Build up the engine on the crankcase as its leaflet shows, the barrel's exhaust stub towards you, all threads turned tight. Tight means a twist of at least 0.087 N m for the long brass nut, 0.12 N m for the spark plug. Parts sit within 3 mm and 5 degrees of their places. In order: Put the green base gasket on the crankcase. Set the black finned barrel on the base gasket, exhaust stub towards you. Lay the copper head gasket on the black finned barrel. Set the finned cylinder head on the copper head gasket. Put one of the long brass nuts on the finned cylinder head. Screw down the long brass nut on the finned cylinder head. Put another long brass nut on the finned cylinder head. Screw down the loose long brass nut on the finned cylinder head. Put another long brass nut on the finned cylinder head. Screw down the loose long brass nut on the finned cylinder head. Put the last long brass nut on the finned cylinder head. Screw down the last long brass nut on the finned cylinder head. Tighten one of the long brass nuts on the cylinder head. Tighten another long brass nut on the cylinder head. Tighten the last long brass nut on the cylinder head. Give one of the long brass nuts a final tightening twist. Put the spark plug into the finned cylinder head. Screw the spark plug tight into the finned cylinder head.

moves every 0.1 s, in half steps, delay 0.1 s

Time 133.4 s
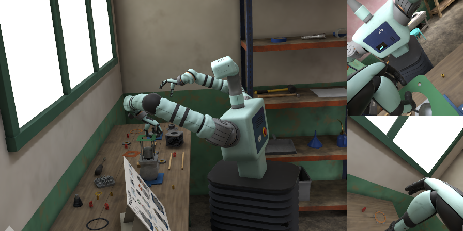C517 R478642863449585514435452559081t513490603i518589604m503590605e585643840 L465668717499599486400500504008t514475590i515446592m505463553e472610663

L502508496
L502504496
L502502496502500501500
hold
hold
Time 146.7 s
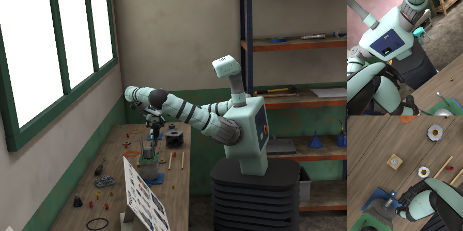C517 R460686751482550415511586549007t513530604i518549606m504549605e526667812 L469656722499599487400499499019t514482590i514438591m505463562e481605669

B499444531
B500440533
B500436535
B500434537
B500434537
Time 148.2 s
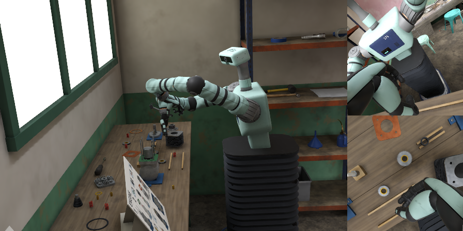C517 R476686791510550414495587549007t513530604i518549606m504549605e518667870 L493656767504599487405499468019t514482590i514438591m505463562e522605719

hold
hold
hold
hold
Lt500501501i500499502
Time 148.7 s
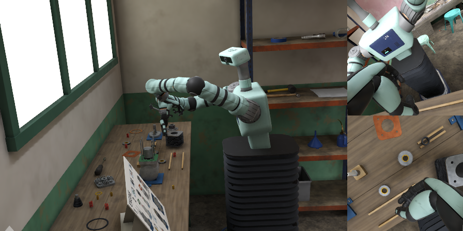C517 R475686790510550414495587550007t513530604i518549606m504549605e518667870 L493657766504599487405499468019t514482590i514438591m505463562e522605719

Lt501504506i500494507m499500507
Lt501513513i501484513m499494525
Lt501522513i502480512m498472540
Lt501523507i504480505m499453535
Lt498517501i502489500m499456520
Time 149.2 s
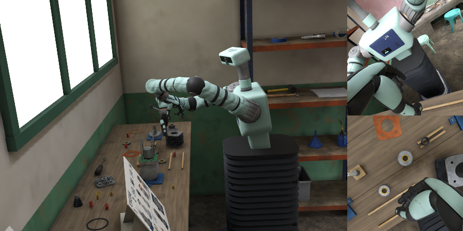C517 R475686790510550414495587550007t513530604i518549606m504549605e518667870 L493657766504599487405499468050t515498604i515419606m504452594e522605719

Li502495499m500469505
Lm500485500
hold
hold
hold
Le494510499
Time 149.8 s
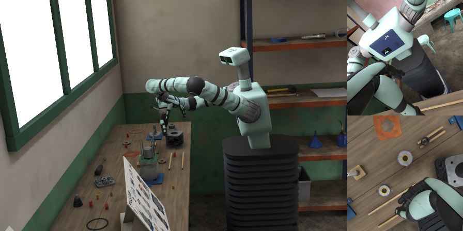C517 R475686790510550414495587550007t513530604i518549606m504549605e518667870 L493656766504599487405499468081t513510603i517411604m504410606e522605719

Le487528490
Le483540484
Le480546485
Li500502501m500501500e483542488
R504492506502500501500 L504498506502502501500t500494501i500509501m500506500e486532498
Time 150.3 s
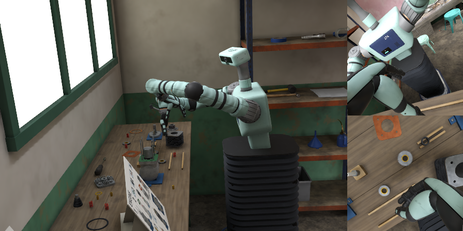C517 R475686790510550414495587550007t513530604i518549606m504549605e518667870 L493656766503599487405499468081t513510603i517411604m504410606e519612716

R507480514504498502500 L506496516503506503500t500489501i500514501m500512500
R509462530508496506500 L508494532507510509500t500487501i500512500m500511500
R512444549514494508500 L509492545511516515500t500487500i500510500m500511500
R515434561518494510500 L509492550514518519500t500488500i500509500m500512500
R518432569520494509500 L510494552514516523500t500495500i500505500m500511500
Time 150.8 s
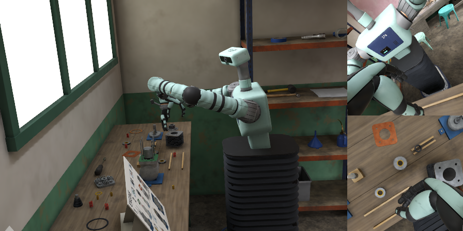C517 R477679797510556418490583555007t513530604i518549606m504549605e517660875 L493656773496600492403494476061t513498605i517426605m504422606e517616717

R520434576522492509500 L510496552515516526500t500494500i500504500m500505500
R518438580522492509500e519434547 L508498551517516527500t500498500i500501500
R520446580522492509500e524440545 L509502556515516526500t500494500i500503500m500500499
R519450582522492509500e529442545 L509506560513518525500t500499500i500501500m500502500
R520454585523494508500 L510512567511518524500t500498500i500502500m500502500
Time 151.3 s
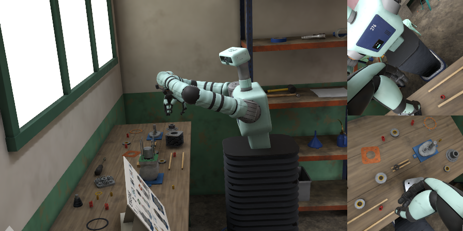C517 R481663818508572431479569569007t513530604i518549606m504549605e522641889 L494656788472596508404473489045t513489605i517432605m504431605e515616721

R521458587525494508500 L511520576507520520500t500501500i501500500
R521462589525492508500 L508526582499522513500
R522466590523492508500 L508534584493522506500
R522468590523494508500 L506544583489520500500
R521470587523494508500 L506552579485520494500
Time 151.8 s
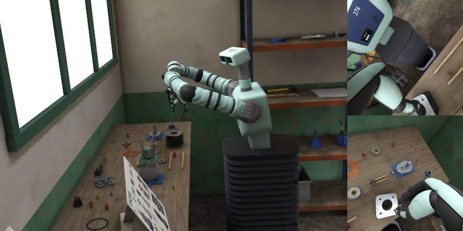C517 R486653843505586448469550580007t513530604i518549606m504549605e535626903 L495663810461590517409459507043t513488605i518433605m504433605e513618739

R522474586525494508500 L506558572485520489500
R522476586525494507500 L505566565487520490500
R522476586525494507500e553484529 L504570556491518496500
R522476586527496507500 L506570548494516499500
R522478586527496507500 L505556535496514500500
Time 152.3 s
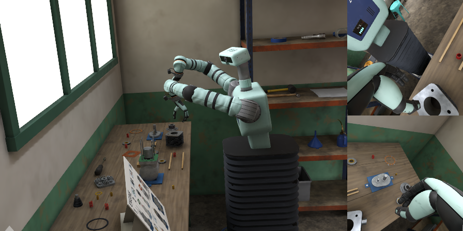C517 R492647869500595469461529587007t513530604i518549606m504549605e551618913 L497681830471595512410469529043t513489605i518433605m504433605e517627768

R522480586527494507500 L503538519499508502500
R523480584529494508500 L503520508501504503500
R522478577529496508500
R516482559524498506500
R511488540516498503500 L502498496
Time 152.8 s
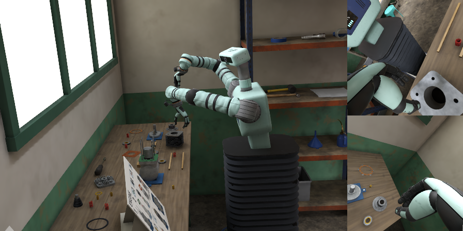C517 R497642894493600494455502589007t513530604i518549606m504549605e568617920 L497690836472595512412469537043t513489605i518433605m504433605e520633777

R507492520510500502500
hold
R503496499502500501500
hold
L503496497
